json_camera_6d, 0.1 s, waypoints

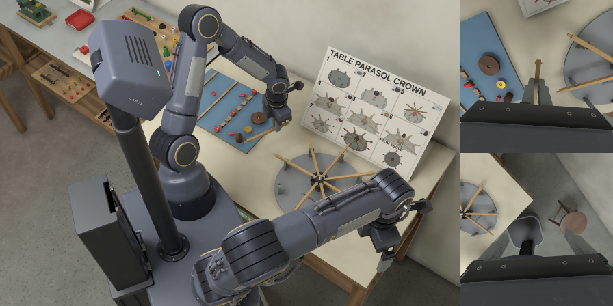R 324 206 1108, 8 60 80, 20 78 -60, 110. L 157 -89 1627, 8 60 80, 45 69 -56, 7. Base. Camera 1364, -8 -60 -80
{"right": {"position": [0.324, 0.206, 1.108], "rotation": [0.977, -0.203, 0.057, 0.196, 0.776, -0.600], "gripper": 0.110}, "left": {"position": [0.157, -0.089, 1.627], "rotation": [0.889, -0.404, 0.217, 0.452, 0.695, -0.559], "gripper": 0.007}, "base": [0.000, 0.000, 0.000]}

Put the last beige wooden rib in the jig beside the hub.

{"right": {"position": [0.324, 0.206, 1.108], "rotation": [0.978, -0.203, 0.057, 0.196, 0.776, -0.599], "gripper": 0.110}, "left": {"position": [0.187, -0.020, 1.572], "rotation": [0.961, -0.258, 0.104, 0.268, 0.759, -0.593], "gripper": 0.000}, "base": [0.000, 0.000, 0.000]}
